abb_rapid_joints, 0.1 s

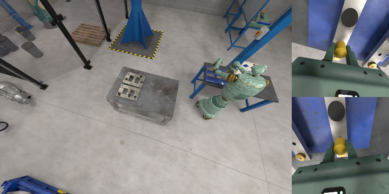R joints 67 2 -50 60 86 -125 -5, 582 -55 118, 0 0 -100, 100 0 0, 31. L joints 64 19 -40 61 87 -126 -23, 612 238 119, 0 0 -100, -100 0 0, 31. Torso joints 289. Base. Camera -1099 1381 1613, 45 6 -89, 19 -98 3
T_ROB_R: MoveAbsJ [66.9,2.0,-50.4,59.9,86.0,-125.1,-4.9], vmax, fine, tool0;
T_ROB_R: g_MoveTo 30.7;
T_ROB_L: MoveAbsJ [64.5,19.3,-39.6,61.4,87.3,-125.9,-23.5], vmax, fine, tool0;
T_ROB_L: g_MoveTo 30.7;
Set_torso [288.6];
Set_base [0.0,0.0,0.0];

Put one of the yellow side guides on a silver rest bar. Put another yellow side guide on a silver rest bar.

T_ROB_R: MoveAbsJ [66.8,1.7,-50.5,59.3,85.4,-124.4,-5.5], vmax, fine, tool0;
T_ROB_R: g_MoveTo 0.4;
T_ROB_L: MoveAbsJ [64.5,19.1,-39.7,60.9,86.7,-125.3,-24.1], vmax, fine, tool0;
T_ROB_L: g_MoveTo 0.0;
Set_base [0.0,0.1,0.0];
